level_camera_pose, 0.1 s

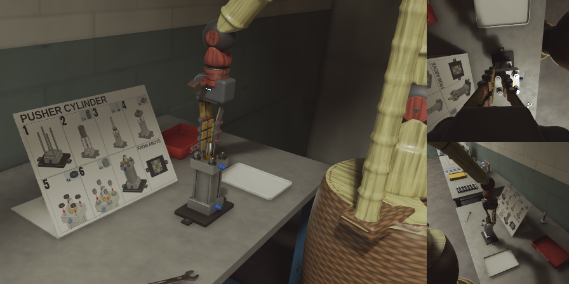R 31 460 1145, 0 100 0, 79 0 -61, 15. Base. Camera 641, 3 37 93, 100 -9 0
R508615536500600500579500439015 B500500500

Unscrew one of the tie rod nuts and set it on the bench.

R508615536500600500577500436007
